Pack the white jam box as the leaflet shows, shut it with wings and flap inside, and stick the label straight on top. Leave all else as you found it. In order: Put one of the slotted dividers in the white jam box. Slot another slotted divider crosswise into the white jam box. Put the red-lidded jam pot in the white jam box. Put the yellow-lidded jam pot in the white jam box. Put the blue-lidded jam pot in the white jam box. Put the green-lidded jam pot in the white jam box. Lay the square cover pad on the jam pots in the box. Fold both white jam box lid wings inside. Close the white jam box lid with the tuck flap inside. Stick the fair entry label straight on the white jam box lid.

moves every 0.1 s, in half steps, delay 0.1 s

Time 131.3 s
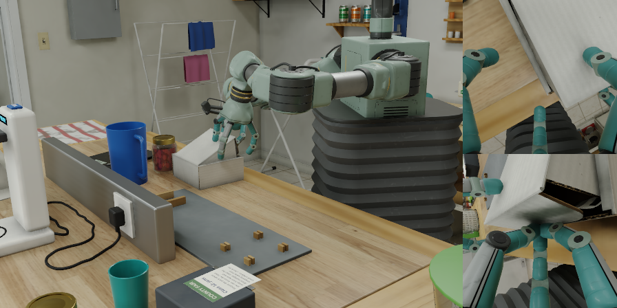C516 R496602639487558419530580552000t500494647i506504647m494504647e535585747 L496597611476596517439472574105t500562646i552470646m448470647e533545536

R498496498 L500502498t500494501
R496496496 L502502498
R494496496 L502502498
R492496494
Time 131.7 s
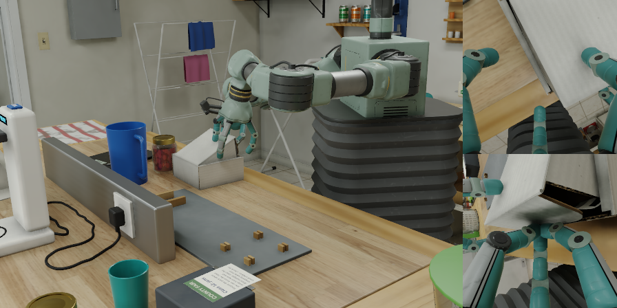C516 R495602639487558419530580552000t500494647i506504647m494504647e535585747 L495597611477596516439473575104t500560647i552470646m448470647e533544536

Lt500495501
R496496496 L504506498
L504506498
R500496498 L506508500t500496500
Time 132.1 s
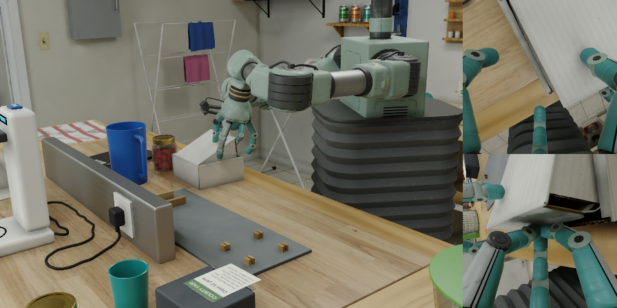C516 R494602639487558419530580552000t500495647i506504647m495504647e535585746 L495597611478596515440474575103t500559647i552470646m448470647e532544536

L506510500
R502498498 L506510500
hold
Rt500508495i488492492m512492492 Lt500497500
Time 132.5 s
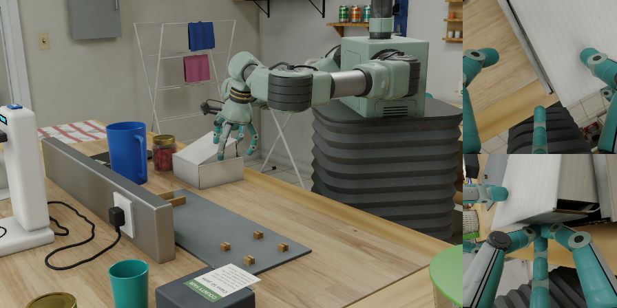C516 R494602639487558419530580552000t500495647i506504647m495504647e535585746 L496598612478596515440474575103t500559647i552470646m448470647e532545536

Rt500502498i495497497m505496497 L504504498
Rm505497497
hold
Lt500497499
R506494504
R516490514i495497497 L504504500
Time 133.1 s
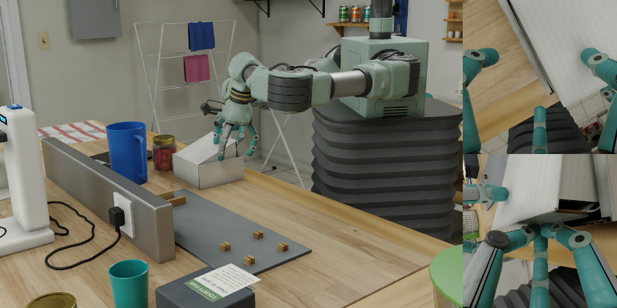C516 R494602639487558419530580552000t500494646i507504647m494505647e535585746 L496599612478596515440474575103t500560646i552470646m448470647e532545536

R520484524 L504508500t500497500
R518478530t500503498m505497497 L506512500
R510472534 L506516502t500497501
R502466536m505497497 L508518502
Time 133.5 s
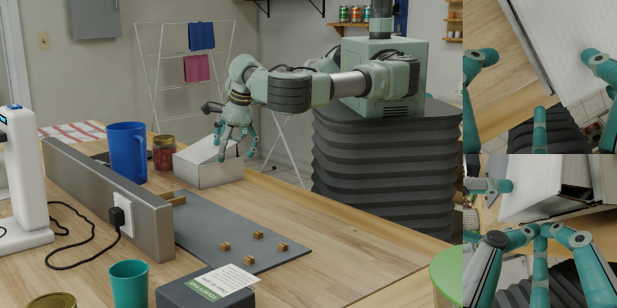C516 R497600643487557419530580552000t500493646i507504647m494504647e537584750 L496600612478596515440474575103t500559646i552470646m448470647e532546537

R493460538 L508520502
R488456536 L508520502t500498501
R480456536 L506520502
R476456534 L506520502
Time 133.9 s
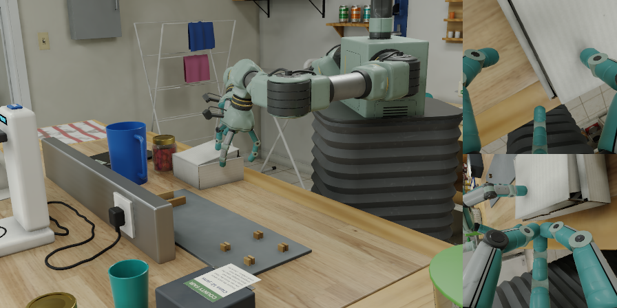C516 R495593650487557419530580552000t500493646i507504647m494504647e539579755 L497604612478596515439475575103t500559647i552470646m448470647e532548537

R474458534 L506522500t500499500
R472460532 L506522500
R478468526 L504518500
R486480514 Lt500499500
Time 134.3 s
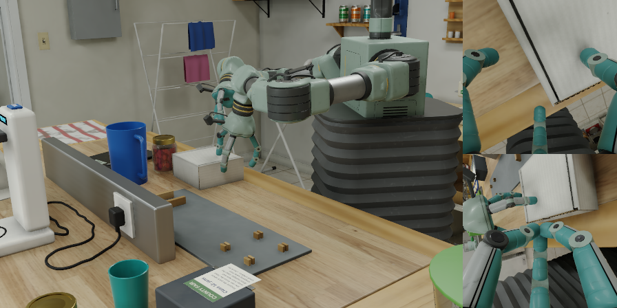C516 R490586656487557419530580552000t500493646i507504647m494504647e538574757 L498608613478596515439475575103t500559647i552470646m448470647e532551537

hold
L504502500t500500499
Lt500500499
Lt500499500
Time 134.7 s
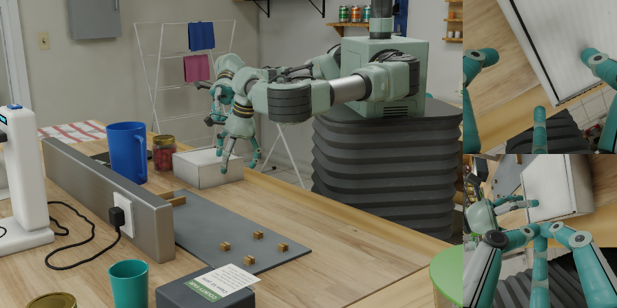C516 R489585657487557419530580552000t500493646i507504647m494504647e538573757 L498609613478596515439474575103t500560646i552470646m448470647e532551537

Rm504497497 Lt500499501
L504494498498500500500t500495501i496503500m503502500
L504462492496498504500t500488500i489506500m510506500
L506430480496496510500t500488500i489506500m510506500
L509418456496494516500t500492500i489506500m510506500
